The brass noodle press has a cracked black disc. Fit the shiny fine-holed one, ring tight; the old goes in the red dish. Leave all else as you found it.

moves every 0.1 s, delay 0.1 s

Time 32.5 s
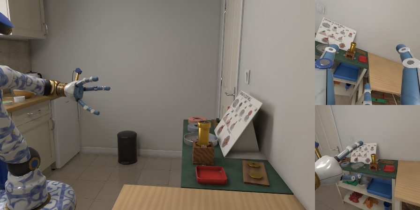C512 R440538501598507484483514402142t500418647i571541647m429541647e362519432

hold
R501499501
R503496505503498498500
R508490512508494496500
R512482520512490493500e496500502
R516474529516486491500e493500504
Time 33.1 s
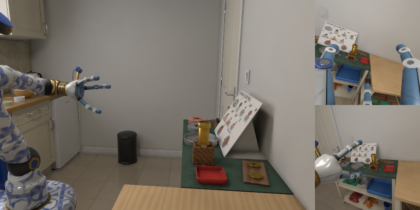C512 R441536503599505488487519403142t500418647i571541647m429541647e362519432

R517467536519482489500e492500505
R517462540521478489500e492500504
R514458544521474490500e491500505
R511458546519471492500e491501505
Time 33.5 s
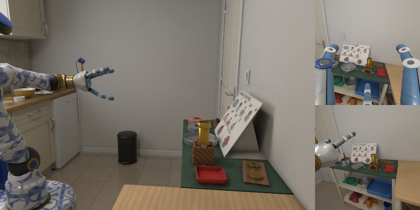C512 R448523518599492510513544411142t500418647i571541647m429541647e359519435

R507462544516469495500e490501506
R504470540511468499500e490501506
R502482534505470504500e490500507
R504497525499474509500e491500508
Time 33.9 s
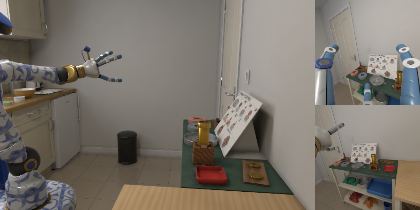C512 R451507537586479546548561437142t500418647i571541647m429541647e356519438

R507510513495479515500e493500508
R511522499491486520500e494500508
R514532485488494523500e495499508
R516536473486501525500e496499509
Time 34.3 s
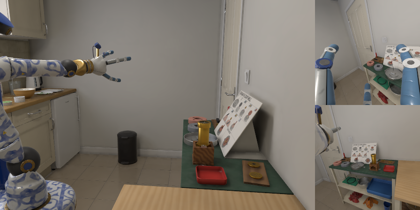C512 R453509545573494568554567449142t500418647i571541647m429541647e352519442

R518537460486508525500e496499509
R518534452487513524500e496499510
R514529450489515521500e497499510
R511523454491516518500e498499509
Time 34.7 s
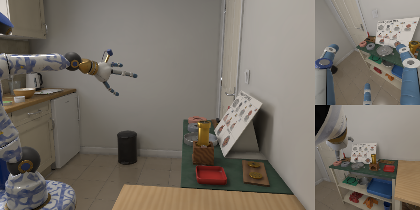C512 R461526529571536561523570432142t500418647i571541647m429541647e350518445

R507517460493515514500e499499507
R504511471495511509500e499499506
R502505483497507505500e500500504
R501502494498503502500
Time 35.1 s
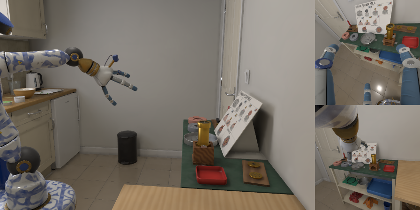C512 R465535512572555542495564424142t500418647i571541647m429541647e349518447

hold
hold
hold
B502502498
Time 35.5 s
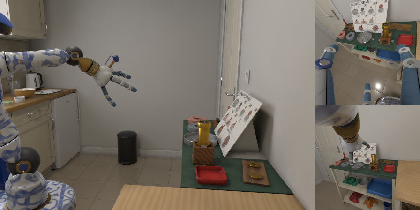C512 R465536510572557539492563423142t500418647i571541647m429541647e350518448

B506507492
B511513485
B517519477
B524526469
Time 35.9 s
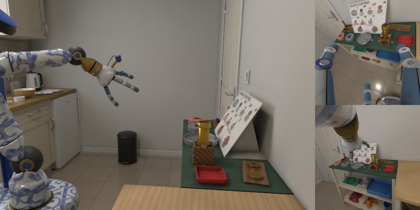C512 R468535512573557537490563423142t500418647i571541647m429541647e351518452

B529532462
B534536456
B539541450
B543545445
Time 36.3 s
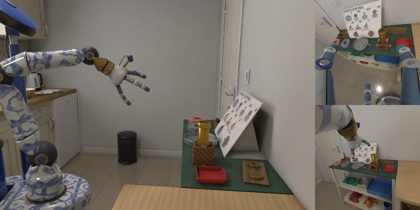C512 R480535515576557530482563424142t500418647i571541647m429541647e358518468

B546548441
B548549439
B550552436
B550552437
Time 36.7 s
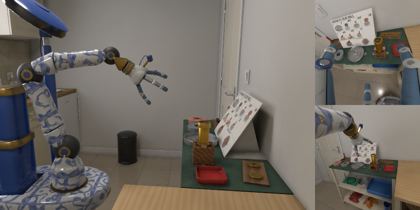C512 R505536518581557514468563429142t500418647i571541647m429541647e374518492

B551553436
B548550438
B548550438
B545547442
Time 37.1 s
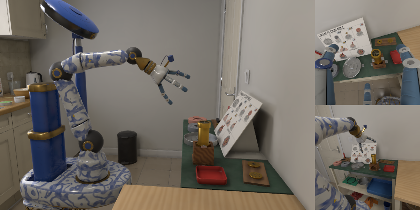C512 R529535516582557499455563436142t500418647i571541647m429541647e395518515

B541543448
B536539453
B532534459
B527529465
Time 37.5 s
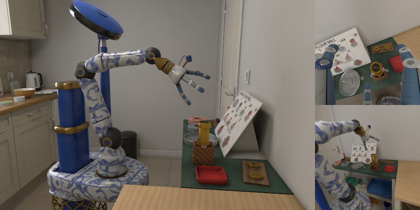C512 R548536512581557487446563444142t500418647i571541647m429541647e416518531

B521523472
B515517480
B509510488
hold
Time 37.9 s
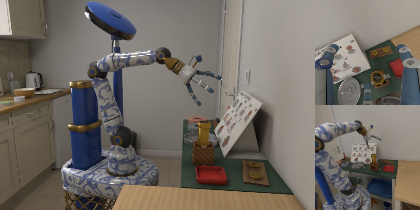C512 R556536508580557481443563448142t500418647i571541647m429541647e428518538

hold
hold
R501500500
hold
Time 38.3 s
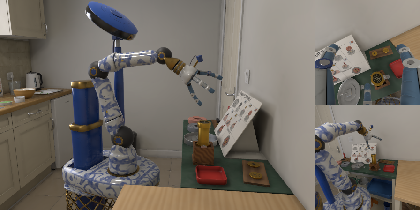C512 R557536508580557481442563448142t500418647i571541647m429541647e430518539

hold
R499506500502500507500t500501500i499499500m501500500
R498512501504500515500t500507500i494497500m506497500
R498516501505500519500t500512500i490494500m510494500
R498516500505500519500t500511500i490494500m510494500
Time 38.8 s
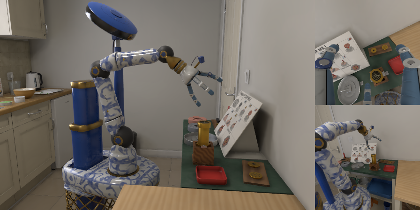C512 R556538508574565482436558450142t500420647i569540647m431540647e433517538

R498516500504500518500t500509500i491495500m509494500
R498516500504500519500t500506500i491495500m509495500
R498516501505500519500t500505500i491495500m509495500
R498516501505500519500t500505500i491495500m509495500
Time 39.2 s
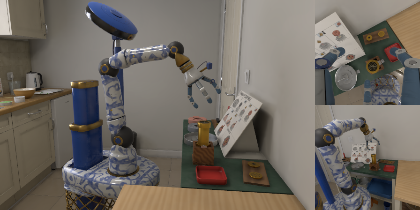C512 R555546508553584487423542453115t500434647i556532647m444532647e445514535

R498516501505500518500t500507500i491495500m509495500
R498516500505500519500t500508500i490494500m510494500
R499516500505500519500t500508500i492495500m508495500
R499517500505500519500t500508500i496498500m504498500
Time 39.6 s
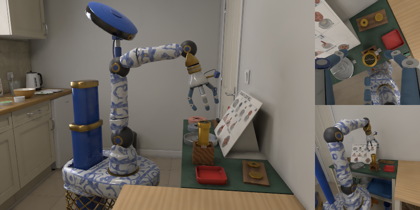C512 R553553509529595493414523455092t500442647i545526647m455526647e458513532

R499516501504500518500t500508500i498499500m502499500
R498515501504500516500t500498500
R499509500503500510500t500505499i488493498m512493498
R499503500501500504500t500502500i499499500m501499500
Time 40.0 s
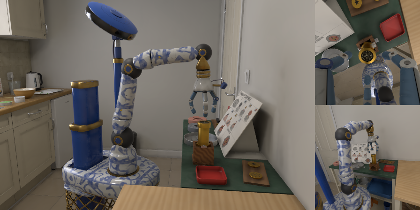C512 R552560509503600499410503456081t500450647i541524647m459524647e472515528

Rt500505500
R500500500
hold
hold
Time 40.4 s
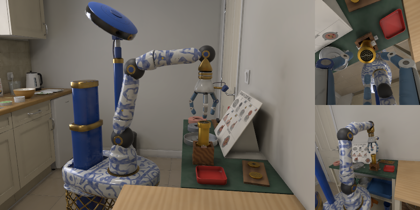C512 R551561509500600500410500456075t500453647i538522647m462522647e474515528

R503512500t500505500i497498500m503499500
R506523500t500507499i491495498m509495498
R505527500t500502500i498499500m502499500
R502523500t500505499i494497499m506497499
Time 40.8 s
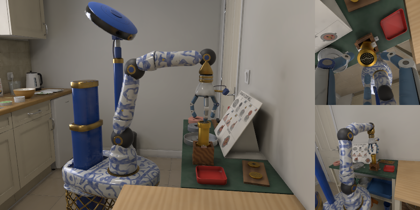C512 R552564509500600500410500456072t500456647i538522647m462522647e474515528

R500515500t500515496i483490495m517490495
R500507500t500505500i496498500m504498500
Rt500503501i502501501m498501501
Rt500505499i491496498m509495498
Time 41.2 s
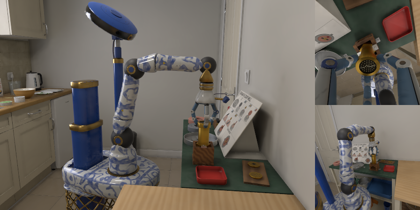C512 R553572509500600500410500456053t500466645i530516645m469518645e474515528

Rt500518494i475486490m525486490
Rt500527488i464479480m537479480
Rt500527488i464480479m537479479
hold
R500499500500498500500
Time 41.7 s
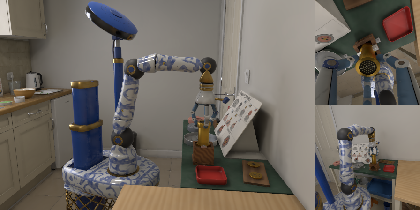C512 R553573509500600500410500456050t500469645i529516645m469517646e474515528

R500499500500495500500
R500499500500483500500m537480479
R500499501500463500500
R499499501501449500500
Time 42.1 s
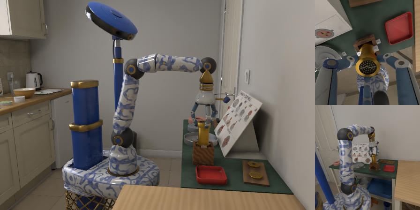C512 R553573509500600500416500446050t500469645i528516645m469517646e474515528

R499499501501444500500
R499499500501443500500
R499499500500443500500
R499499500500444500500
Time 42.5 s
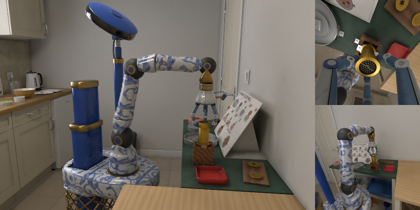C512 R553573510500600500478500402050t500469645i529516645m469517646e474515527

R499499500501444500500
R499499499501443500500
R499499499501443500500
R499499499501444500500
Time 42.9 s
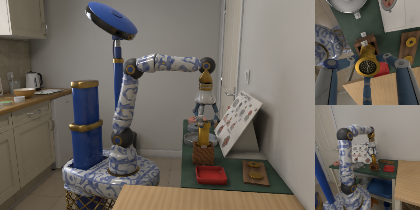C512 R553573510500600500557500418050t500468645i529515645m469517646e473515528

R499499498500444500500
R500500498500444500500
R500500498500443501500
R500499498500444501500
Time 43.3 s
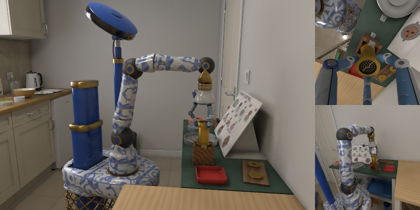C512 R552573510501600500600499496050t500468645i529515645m470517646e472515527

R501499498501444501500
R501500498501444500500
R501500498500443500500
R501499498500443500500i463482479m536481480
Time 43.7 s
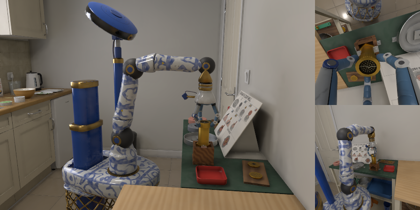C512 R552573509500600500571499570050t500468645i529515645m470517645e473515527

R502500499500443501500
R502500499500444500500
R502500499500444500500
R502500500500443500500t500514495i479490492m520489493
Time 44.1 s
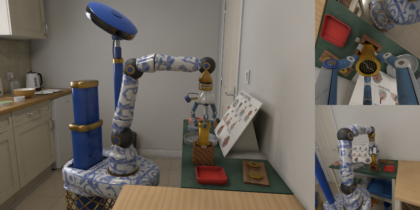C512 R552573509500600500497500600050t500469645i529515646m470517645e473515527

R502500500500444500500t500499500i500499500m501500500
R502500500500456500500i501500500m499500500
R501500500500478500500t500498500i501500500m499500500
Rt500498500i501500500m499500500
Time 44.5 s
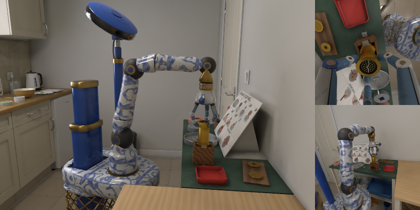C512 R553573509500600500437500577054t500467645i532516646m469519646e473515526

Rt500497500i501500500m498501500
R500500500500500500500t500495500i504503500m496503500
Rt500495501i504504500m496503500
Rt500496501m498501500
R500500500500512500500t500497501m499500501
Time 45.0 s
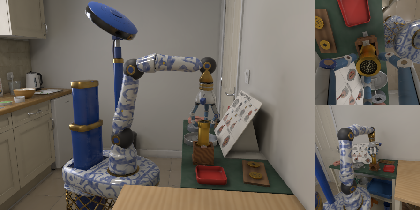C512 R553573509500600500432500573063t500462646i535519646m465520646e473515526

R500500500500534500500i500501501
R500499500500550500500
R500499500499555500500
R499500500499556500500
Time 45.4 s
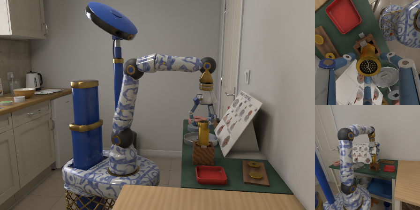C512 R553573509500600500468500595067t500459646i536521647m464521647e473515526

R499500500500556500500
R499499500500555500500
R500500500500555500500
R500500500500556500500
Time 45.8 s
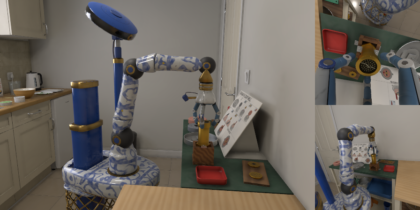C512 R553573509500600500538500593067t500459646i536521647m464521647e473515527

R500500500500556500500
R500499501500556500500
R500499501499556500500
R500500500499555500500
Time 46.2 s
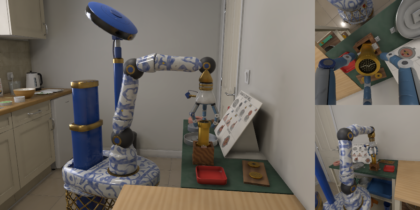C512 R553573509500600500593500536067t500459646i536521647m464521647e473515527

R500500500500555500500
R500500500500555500500
R500499500500556500500
R500500500500556500500
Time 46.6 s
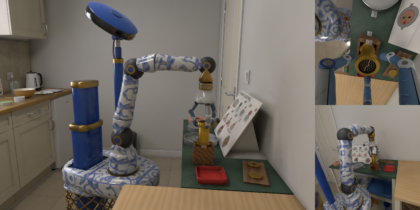C512 R553572509500600500585500448067t500459646i536521647m464521647e473515527

R500500501500555500500
R500500500499555500500
R500499500499556500500
R500499500500556500500
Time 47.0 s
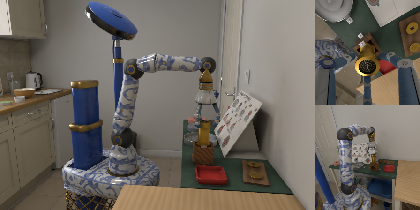C512 R553572509500600500530500405067t500459646i536521647m464521647e473515527

R501499500500556499500
R500500500499556500500
R500500500499556500500
R501500500500546500500t500505500i495497500m505498500
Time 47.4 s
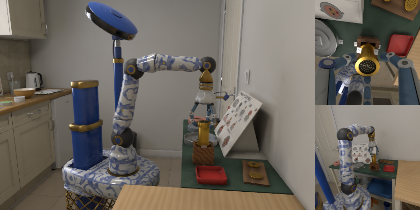C512 R553572509500600500442500419067t500459646i536521647m464521647e474515528

R501499500500531500500
R500500500500516500500t500505500i495497500m505497500
R500500500t500505500i495497500m501499500
Rt500505500i495497500m500499500
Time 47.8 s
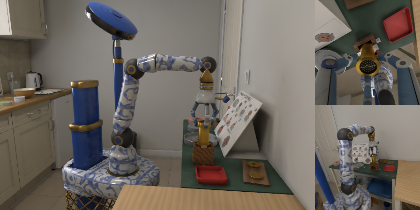C512 R553572509500600500411500455058t500464647i532519647m468519647e474515528

Rt500505500i499499499
Rt500505499i492495497m508495498
R500500500500488500500t500516494i477486490m524486491
R500500501500466500500t500527488i465479480m536479481
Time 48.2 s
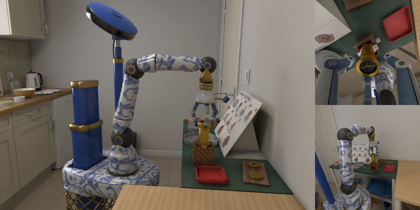C512 R553572509500600500410500456054t500467647i530518647m468519647e474515528

R500499501500449500500t500530485i462478476m539477477
R499499501500443500500
R499499500501443500500t500529486i463478477
R499499500501443500500
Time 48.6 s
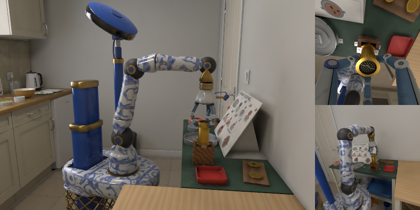C512 R553572510500600500454500411051t500469646i528517646m469518646e474515528

R499499500500443500500
R498499499500443500500
R498499499501443500500
R499499499501443500500
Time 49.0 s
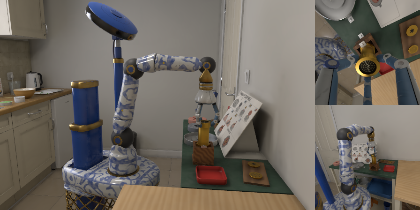C512 R553572510500600499545500410050t500469646i528516646m470518646e473515528

R499499498501443500500
R499499498501443500500
R499499498500443500500
R500499498500443500500
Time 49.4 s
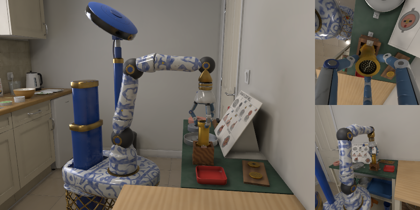C512 R552572510500600500596500472050t500469646i528516646m470518646e473515527

R500499498500443501500
R501499497501443501500
R501499497501442500500
R501499498500443500500
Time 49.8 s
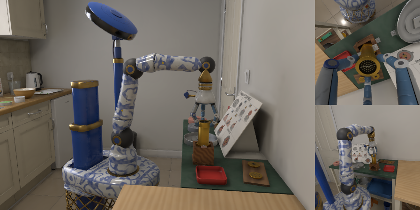C512 R552572509500600500585500552050t500468646i529516646m470518646e473515527

R501499498500443500500
R502499498500443500500
R502499498500443500500
R502499499500444500500i462480477m536477478
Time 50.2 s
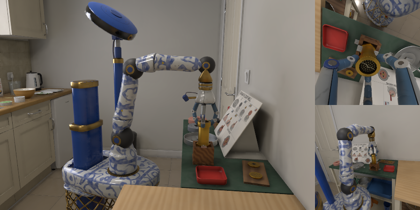C512 R552572509500600500518500598050t500469646i529516646m470519646e473515527

R502499499500443500500t500516494i479489491m520487492
R502499499500443500500t500499500i500499500m501500500
R502499499500455500500i501500500m500501500
R501499500500477500500t500498500i501500500m499500500
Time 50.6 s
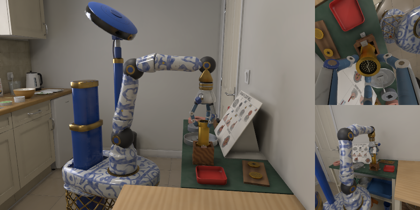C512 R553572509500600500441500581054t500468646i530517647m469520646e473515526

Rt500498500i501500500m499500500
Rt500497500i501500500m499500500
Rt500493500i505502500m495502500
Ri506503500
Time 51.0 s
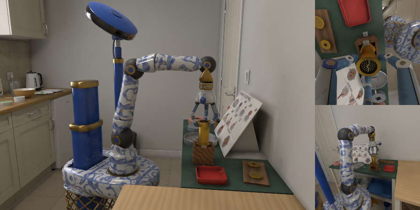C512 R553572509500600500432500573058t500465646i532519647m467521647e473515526

Ri504502500m497501500
R500500500500509500500i501501500m499499500
R500500500500529500500m500499500
R500500500500547500500t500499501
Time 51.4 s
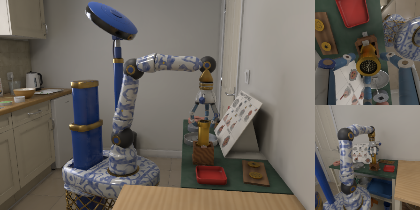C512 R553572509500600500440500580067t500459646i536521647m464521646e473515526

R499499500499555500500
R499499500499556500500
R499500500500557500500
R500500500500556500500
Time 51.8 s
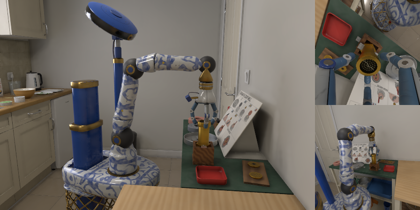C512 R553572509500600499503501600068t500458647i536521647m464521646e473515527

R500500500500556500500
R500500500500556500500
R500500501500556500500
R500500501500555500500
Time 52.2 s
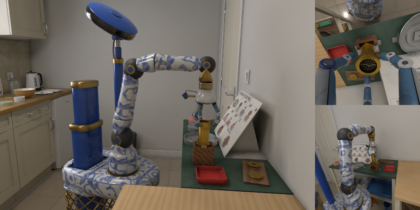C512 R553572509500600500582500557068t500458647i536521647m464521646e473515527

R500500500500556500500
R500500500500556500500
R500500500500555500500
R500499500500556500500
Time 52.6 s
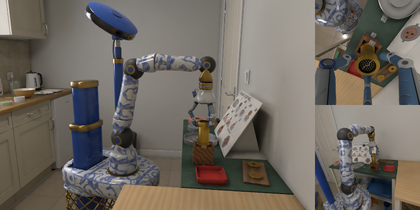C512 R553572509500600500598500479068t500458647i536521647m464521646e473515527

R500499500500556500500
R500500501499556500500
R500500501499555500500
R500500500500556500500
